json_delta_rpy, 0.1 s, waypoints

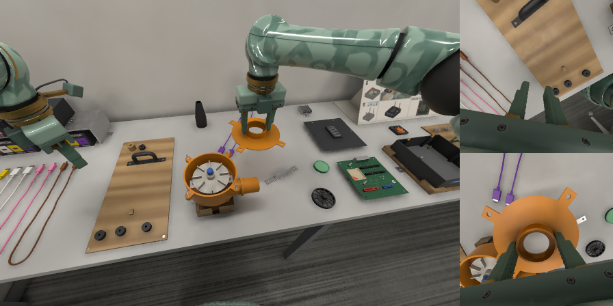R 559 -75 977, 0 -2 -100, 18 -98 2, 59. L 438 358 983, -1 -1 -100, -62 -78 1, 25. Base. Head 0 48. Camera 179 0 1291, 67 0 -74, 0 -100 0

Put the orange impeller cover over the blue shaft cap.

{"right": {"position": {"x": -40.0, "y": 40.0, "z": 10.0}, "rotation": {"roll": 0.2, "pitch": 0.7, "yaw": -0.5}, "grip": 0.45}, "left": {"position": {"x": -0.5, "y": -0.1, "z": 0.1}, "rotation": {"roll": 0.3, "pitch": 0.1, "yaw": 0.0}}, "base": {"forward": -0.4, "left": 0.8, "turn_left": 0.0}, "head": {"pan": -0.6, "tilt": -0.2}}
